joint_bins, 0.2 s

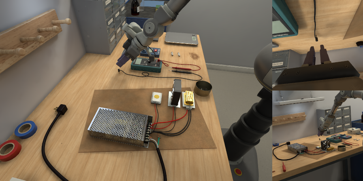R joints 50 73 9 69 22 -3 -33, 567 -519 969, 51 -43 -74, 64 77 0, 20. Torso joints 316. Camera 835 38 1360, -39 -61 -69, -84 55 -1

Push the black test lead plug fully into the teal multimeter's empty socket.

125 139 125 113 129 132 129 55 128
